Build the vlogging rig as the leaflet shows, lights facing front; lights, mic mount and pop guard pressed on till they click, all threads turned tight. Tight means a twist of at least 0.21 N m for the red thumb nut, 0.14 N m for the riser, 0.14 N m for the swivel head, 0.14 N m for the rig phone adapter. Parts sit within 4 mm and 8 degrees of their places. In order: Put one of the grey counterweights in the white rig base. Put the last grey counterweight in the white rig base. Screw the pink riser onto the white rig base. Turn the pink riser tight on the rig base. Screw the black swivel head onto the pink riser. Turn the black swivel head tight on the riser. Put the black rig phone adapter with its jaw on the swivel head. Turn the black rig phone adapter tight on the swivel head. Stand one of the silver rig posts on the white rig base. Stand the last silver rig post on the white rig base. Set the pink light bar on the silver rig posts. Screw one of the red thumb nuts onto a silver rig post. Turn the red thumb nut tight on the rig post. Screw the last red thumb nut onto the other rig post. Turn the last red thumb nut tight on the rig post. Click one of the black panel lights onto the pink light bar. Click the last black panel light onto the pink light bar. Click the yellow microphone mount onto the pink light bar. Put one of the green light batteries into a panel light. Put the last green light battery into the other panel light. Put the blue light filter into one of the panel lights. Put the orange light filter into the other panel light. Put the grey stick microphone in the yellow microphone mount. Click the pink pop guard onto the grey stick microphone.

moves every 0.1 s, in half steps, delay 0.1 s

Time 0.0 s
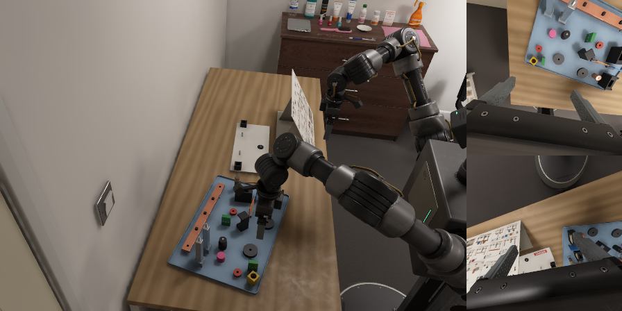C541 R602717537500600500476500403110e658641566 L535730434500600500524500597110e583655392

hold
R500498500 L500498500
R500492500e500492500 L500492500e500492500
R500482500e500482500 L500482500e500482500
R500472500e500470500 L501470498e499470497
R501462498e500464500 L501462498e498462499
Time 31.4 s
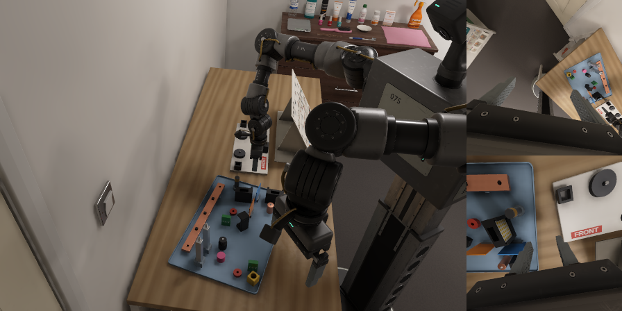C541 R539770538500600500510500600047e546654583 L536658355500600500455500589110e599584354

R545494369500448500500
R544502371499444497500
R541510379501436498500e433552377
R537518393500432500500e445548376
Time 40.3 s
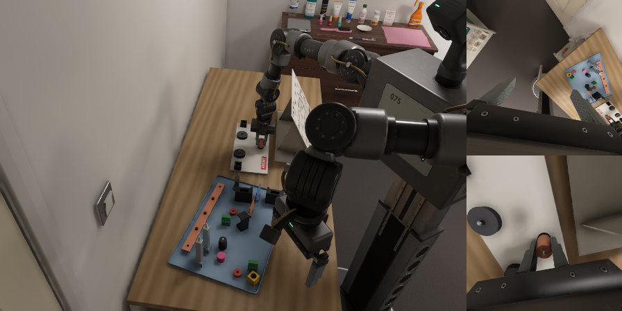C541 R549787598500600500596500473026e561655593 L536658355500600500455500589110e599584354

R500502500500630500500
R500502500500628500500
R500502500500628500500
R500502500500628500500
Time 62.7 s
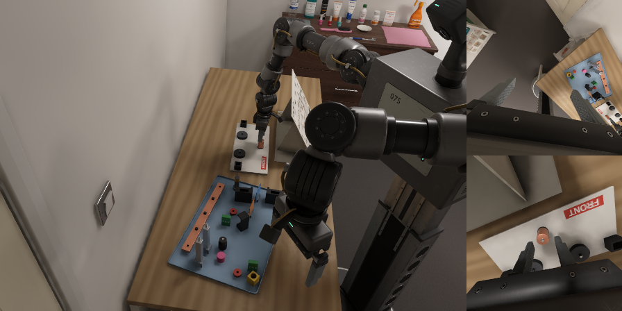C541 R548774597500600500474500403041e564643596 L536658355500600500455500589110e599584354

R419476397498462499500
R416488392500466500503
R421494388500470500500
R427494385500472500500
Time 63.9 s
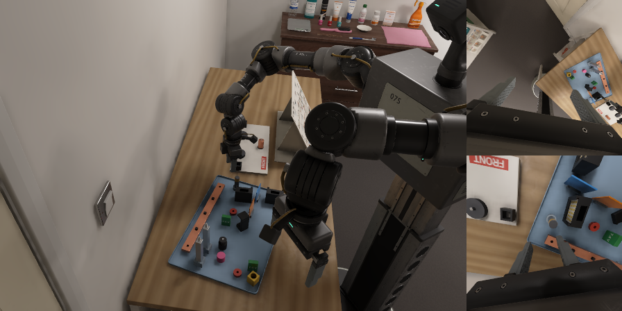C541 R511766532500600500530500405048e541666575 L536658355500600500455500589110e599584354

R474506368500476500500
R478506366500476500500
R485508366502476501500
R490510362500476500500e455518382
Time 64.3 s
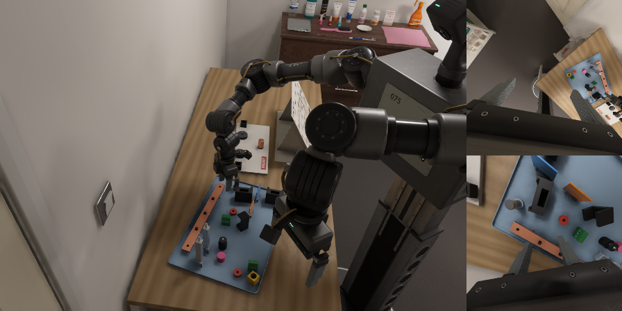C541 R506767506500600500545499411051e531675555 L536658355500600500455500589110e600584354

R496512364500474500500e458506379
R500512366500472500500e466504377
R506516367502470501500
R509518374499468502500
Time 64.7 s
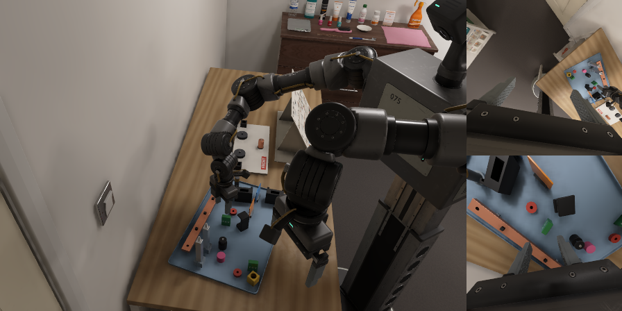C541 R504770479501600500560499420051e523678531 L536658355500600500455500589110e599584354

R509524398499464502500
R507528431500466500500
R505530460500476500500
R503526478
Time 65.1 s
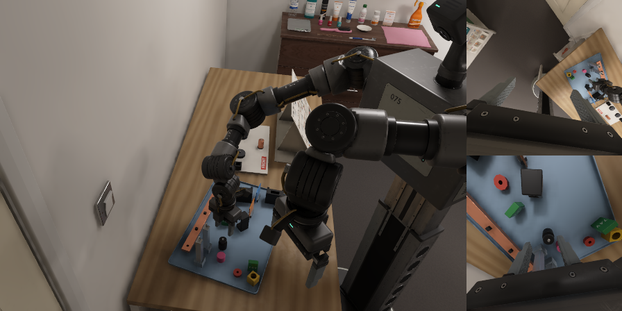C541 R506774459500600500577500436051e523681511 L536658354500600500455500589110e599584354

R502518489
R502510497
hold
R502502501
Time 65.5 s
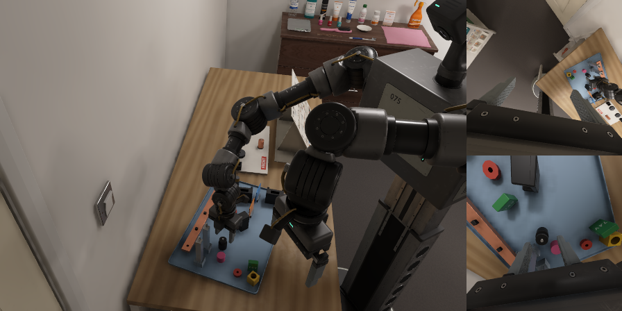C541 R506778455500600500580500439051e524683507 L536658355500600500455500589110e599584354

R500500500
hold
hold
R494508501
R491516503
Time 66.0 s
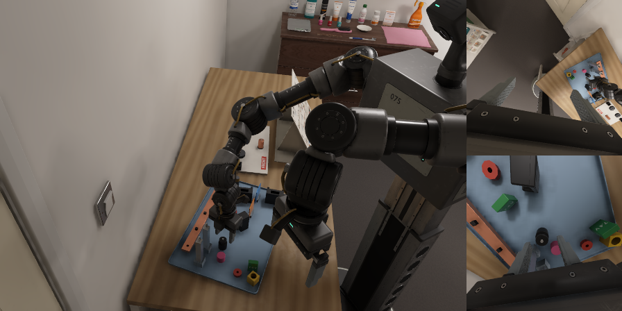C541 R506778455500600500580500439051e524683507 L536658355500600500455500589110e599584354

R493532503
R496542502
R500550500
R500550500
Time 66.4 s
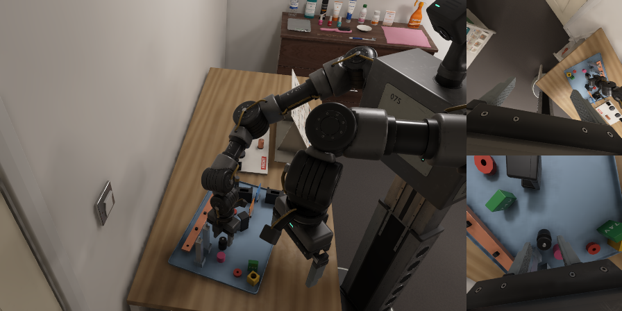C541 R505785456501600500579500439051e525685505 L536658355500600500455500589110e599584354

R500542500
R500528500
hold
hold
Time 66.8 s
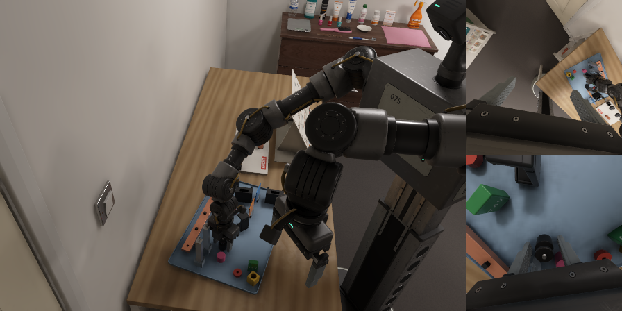C541 R505793456501600500580500439051e528689501 L536658354500600500455500589110e600584354

R500500500
R500500500499500502469
hold
hold
hold
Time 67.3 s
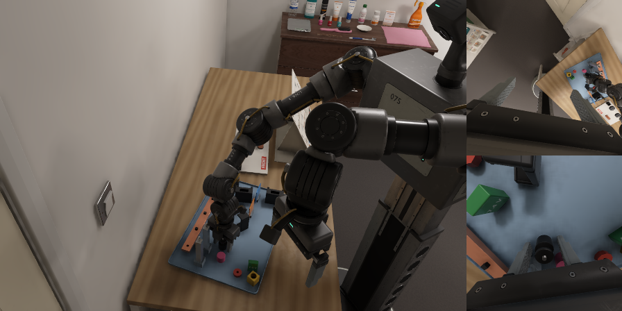C541 R505793456500600499580500439048e529690502 L536658355500600500455500589110e599584354

hold
hold
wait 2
R500474500
R500448500503498499500
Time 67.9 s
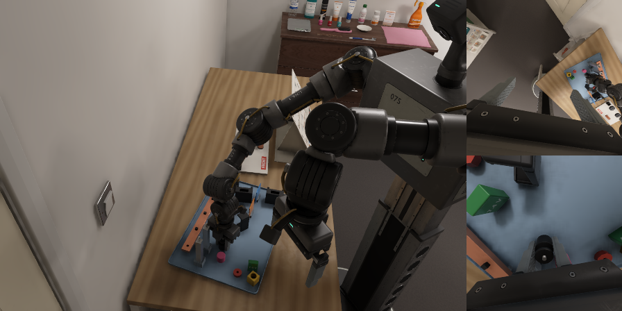C541 R505793456500600499580500439031e529690502 L536658354500600500455500589110e599584354

R501424506502482501500e470456531
R507422514501464498500
R510432533501442498500
R514450548501426498500
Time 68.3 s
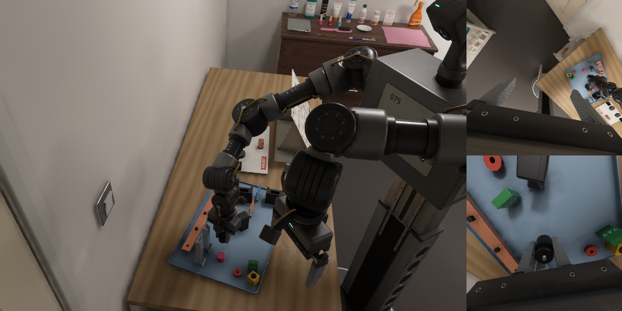C541 R505781457499600500586501449031e524683508 L536658354500600500455500589110e599584354

R521464566500418500500
R525468581500416500500
R530470596501416498500
R535474607501416498500e502458602
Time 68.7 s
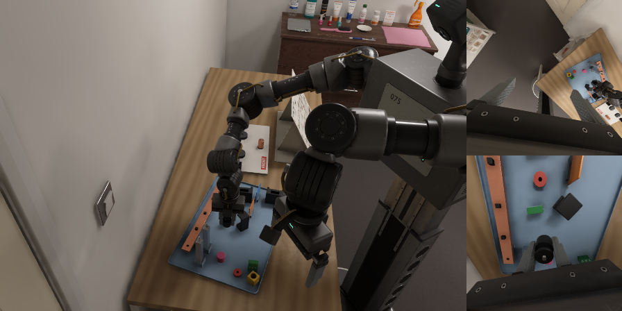C541 R509772469499600500600501499031e521675522 L536658354500600500455500589110e599584354

R539478619501416498500e512458613
R540480625500418500500e523458618
R542484628501420498500
R541488630501424498500
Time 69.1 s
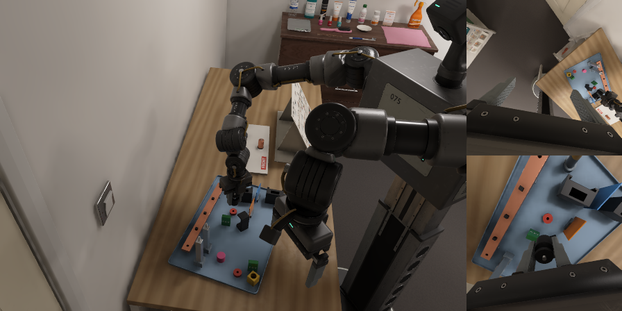C541 R516767491499600500585501553031e523667544 L536658354500600500455500589110e599584354

R543492631501426498500
R541492630498426499500
R541494630498428499500
R540496632500428500500
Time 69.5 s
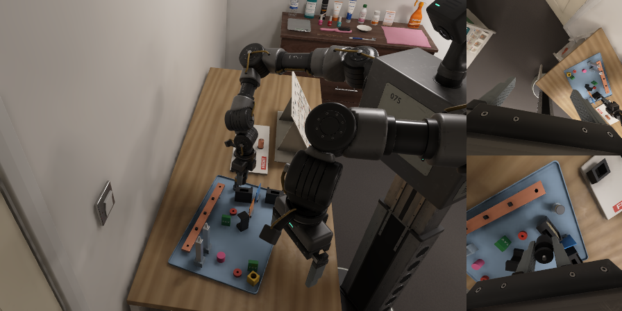C541 R524765517500600500548500588031e532660566 L536658355500600500455500589110e599584354

R543498631500428500500
R541500630500428500500
R541502630500426500500
R540504632500424500500
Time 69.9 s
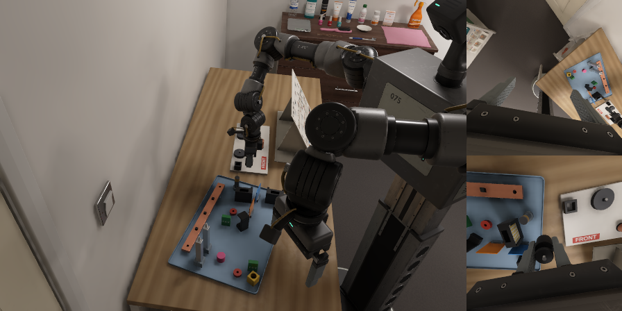C541 R532765542500600500502500600031e547652584 L536658355500600500455500589110e599584354

R540504629500420500500
R541506627500418500500
R540508622499416502500
R537510615499416502500
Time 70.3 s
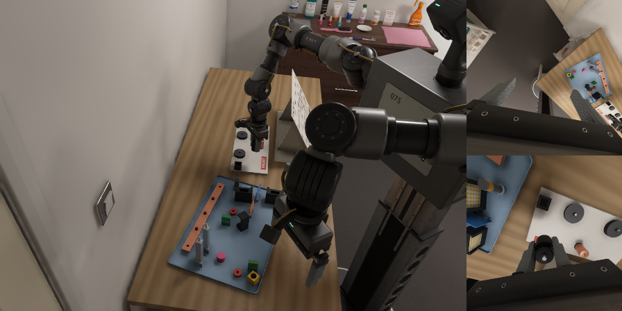C541 R540766568500600500451500587031e560644595 L536658355500600500455500589110e599584354

R533512603500414500500
R529514591502414501500
R524516573502416501500
R519516558500420500500
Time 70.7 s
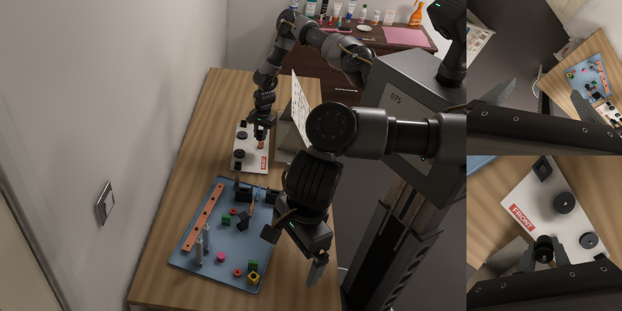C541 R546769588500600500412500547031e566640598 L536658355500600500455500589110e599584354

R512518537500430500500
R507520522500446500500
R503522509500468500500
R501518506
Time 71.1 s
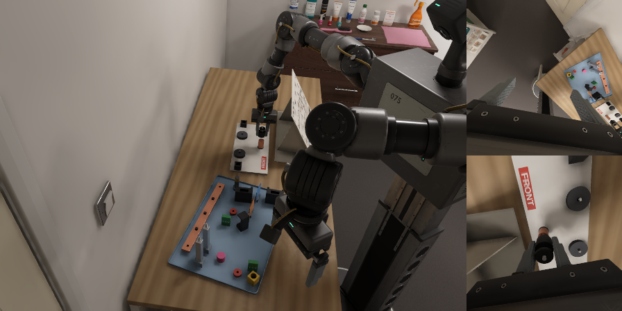C541 R549772597500600500400500501031e565642597 L536658355500600500455500589110e599584354

R502514501
R502508501
hold
hold
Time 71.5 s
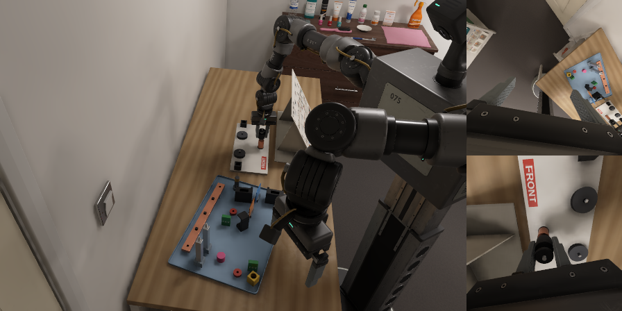C541 R549776598500600500400500495031e564644596 L536658355500600500455500589110e599584354

hold
R501502498
R503504499
R503506499
R503508499
